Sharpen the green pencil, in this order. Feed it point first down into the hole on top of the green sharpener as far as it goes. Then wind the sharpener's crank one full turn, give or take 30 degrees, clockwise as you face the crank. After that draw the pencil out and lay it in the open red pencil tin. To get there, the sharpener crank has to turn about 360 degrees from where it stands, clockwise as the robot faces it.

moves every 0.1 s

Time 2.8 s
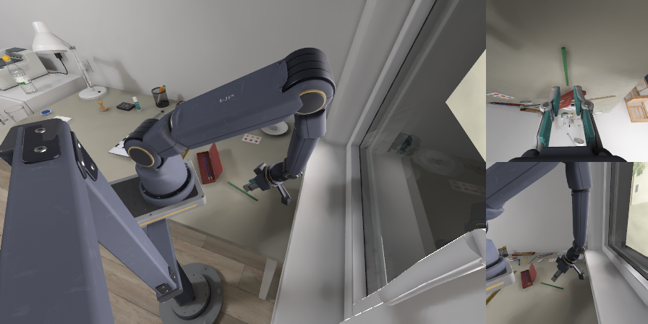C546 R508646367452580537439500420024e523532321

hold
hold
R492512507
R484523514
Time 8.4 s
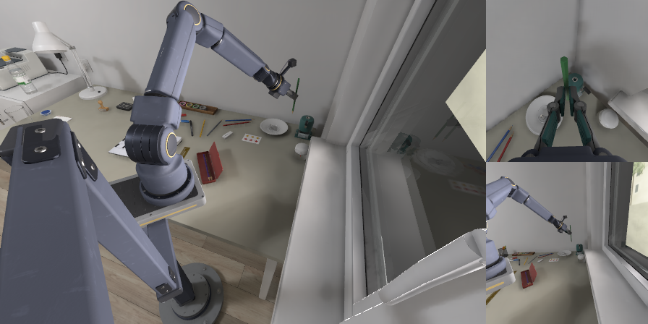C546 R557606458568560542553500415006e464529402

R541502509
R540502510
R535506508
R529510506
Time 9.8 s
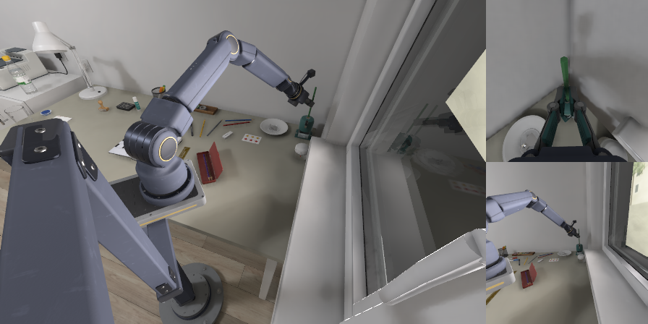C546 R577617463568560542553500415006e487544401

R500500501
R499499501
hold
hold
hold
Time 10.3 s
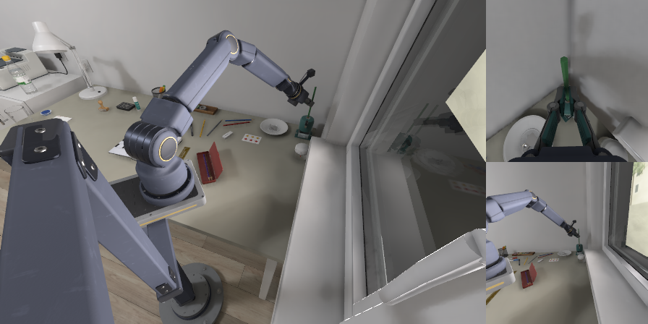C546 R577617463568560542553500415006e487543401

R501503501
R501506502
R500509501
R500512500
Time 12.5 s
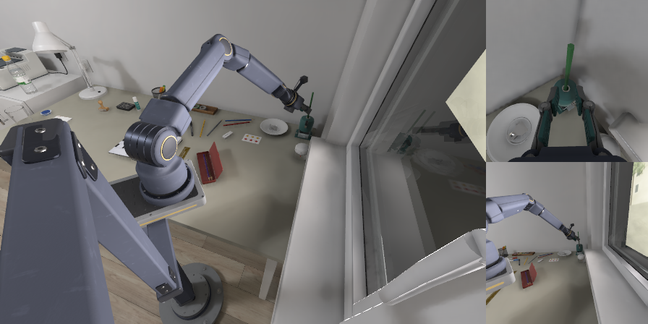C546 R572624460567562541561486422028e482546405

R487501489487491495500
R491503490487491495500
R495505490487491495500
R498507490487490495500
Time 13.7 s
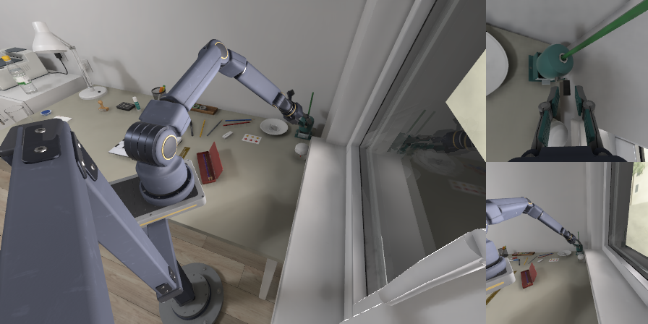C546 R573635449567567531574439473028e481551407

R507508503
hold
hold
R500499500500500500482
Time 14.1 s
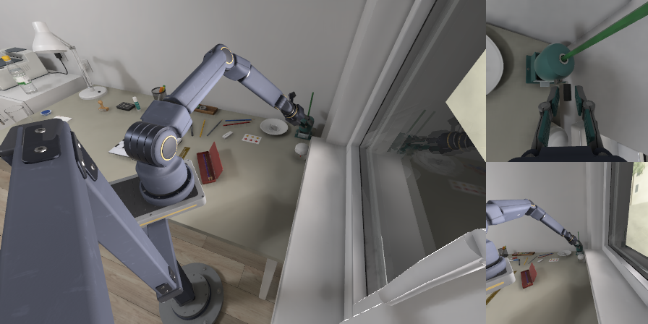C546 R574637450567567531574438473028e483553406

hold
R501500500
hold
hold
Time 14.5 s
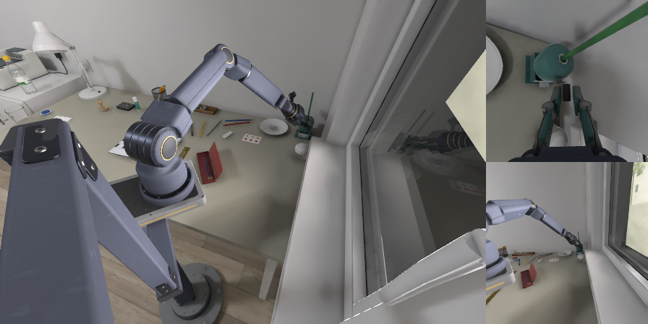C546 R575637450567567531574438473016e484553406

hold
R500500500500500500496
hold
hold
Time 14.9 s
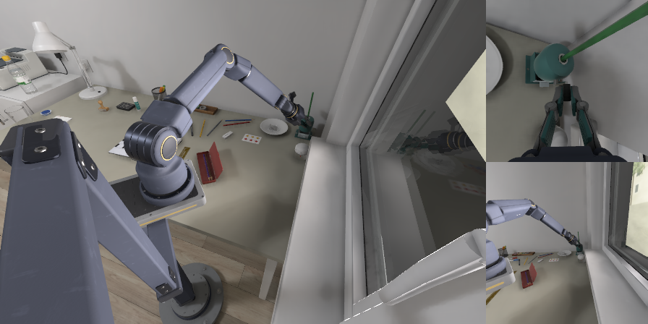C546 R575637450567567531574438473012e484553406

R504501499
R508502497
R513506495
R516509494
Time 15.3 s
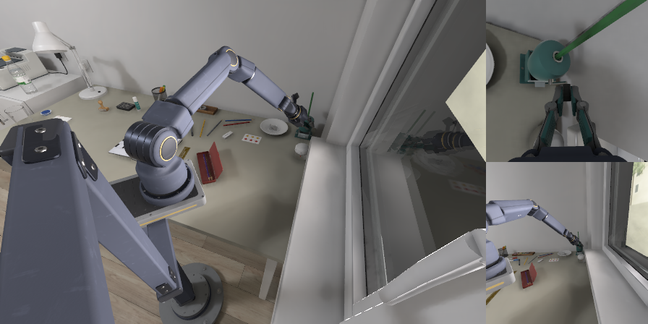C546 R579638449567567532574439473012e487554405

R514513495
R512516496
R508518497
R505519498
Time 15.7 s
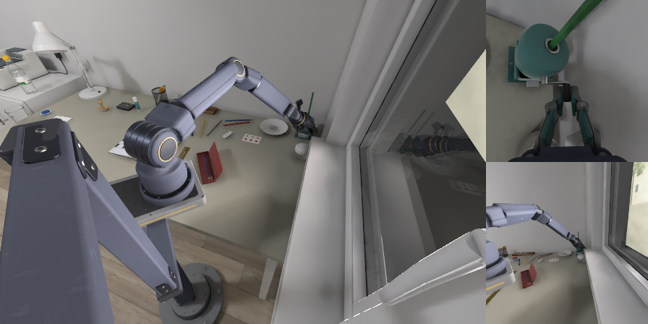C546 R583645447567567531574438473012e492560404

R500518500
R496516501
R492515503
R488512505500500500507
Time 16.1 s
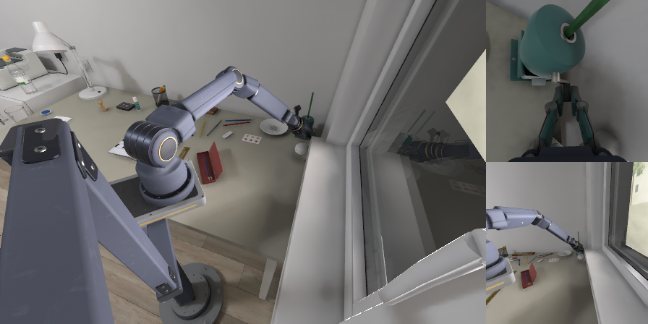C546 R582652448567567531574438473012e491567405

R484509506500499500505
R482504507
R481500507
R481497508
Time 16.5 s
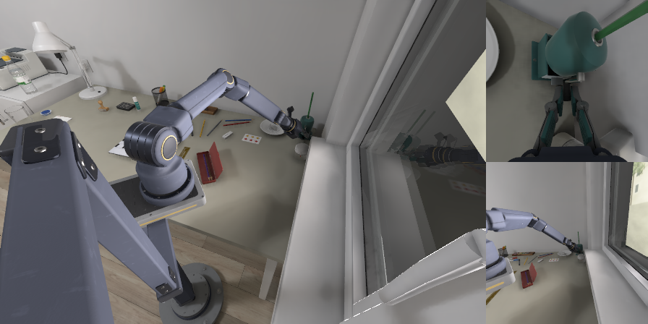C546 R574654450567567531574438473012e483570408

R482493507
R483490507
R486486506
R489484505
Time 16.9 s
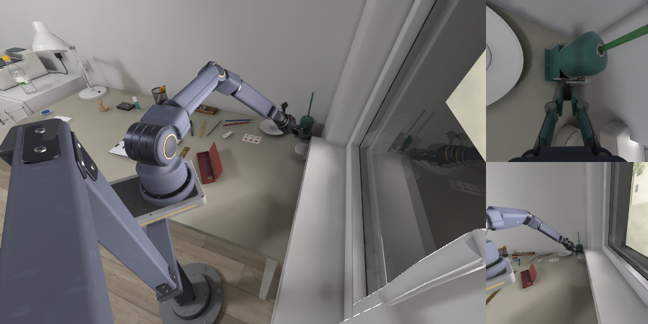C546 R568650453567567531574438473012e476566410

R492482504
R495481503
R499482501
R503484500
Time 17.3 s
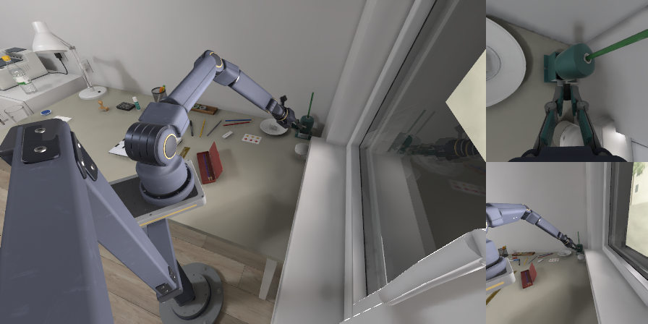C546 R566642453567567531574439473013e475558410

R507486498
R512487497
R516490495
R519494493500501499506
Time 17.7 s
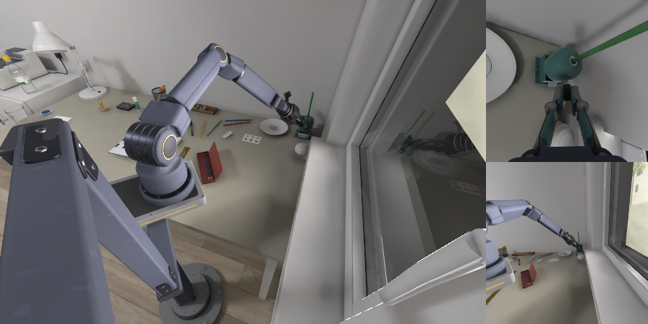C546 R571637452567567532574439473013e479553408

R516498494500501500504
R511500496
R506501498
R503501499500500499506
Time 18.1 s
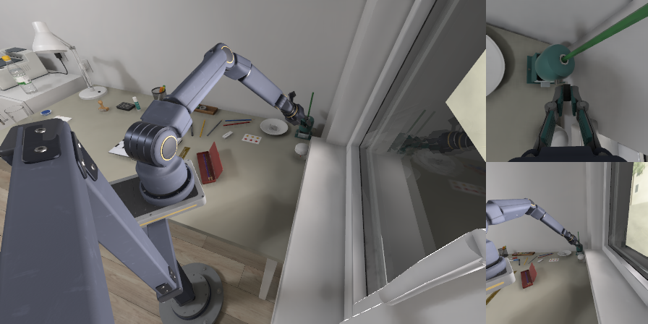C546 R574637450567567532574439473012e484552406

R502501499500500499504
hold
hold
hold
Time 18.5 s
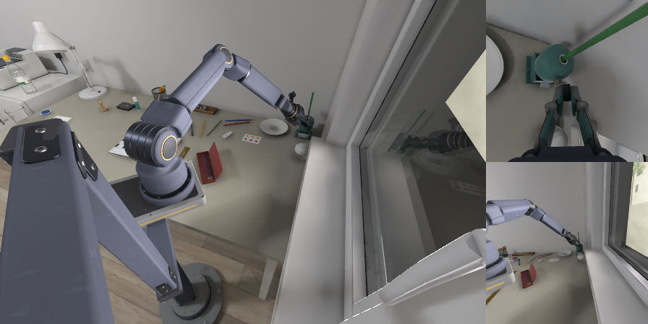C546 R574637450567567532574438473012e483553406

hold
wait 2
R500500500500500500514
hold
hold
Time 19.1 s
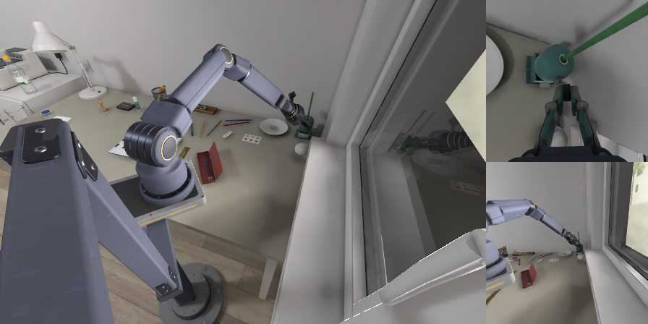C546 R575637450567567532574439473013e483553406

hold
R500500500
hold
R495496499502502501500
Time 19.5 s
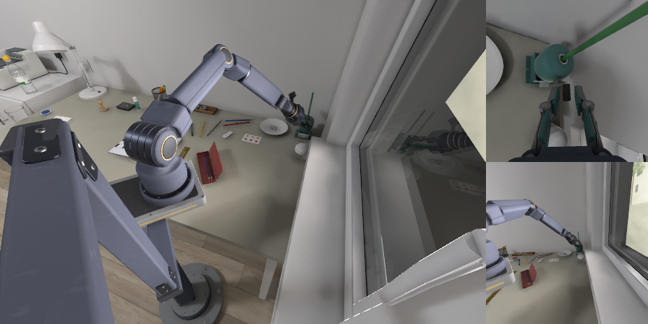C546 R575637450567567532574438473026e483553406

R487486498506504501500
R486483500511506502500
R493488504514507503500
R499493507516508503500
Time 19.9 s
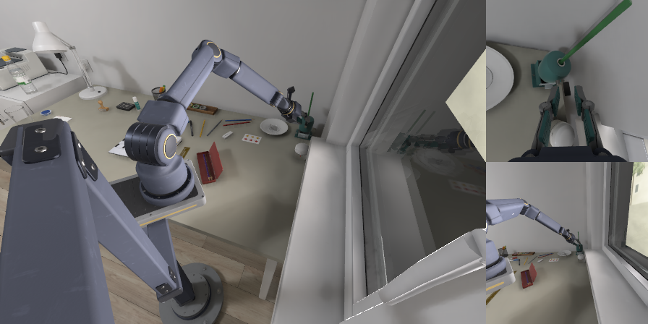C546 R570631450568564536573446458026e474551409

R499495508516509503500
R499495508516509503500
R500496507516509503500
R500495508516509503500
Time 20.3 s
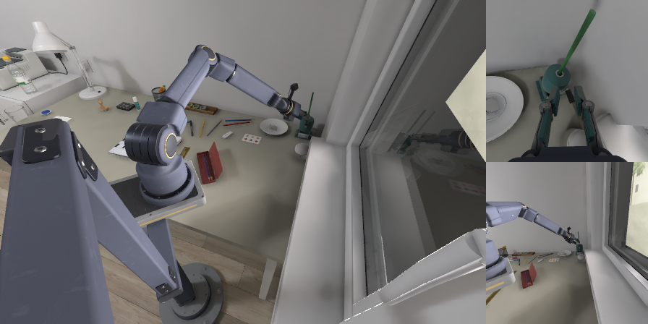C546 R570629454570558542568463437026e470555411

R499495508516508503500
R499495508517508503500
R500495508517509504500
R503496509516508503500
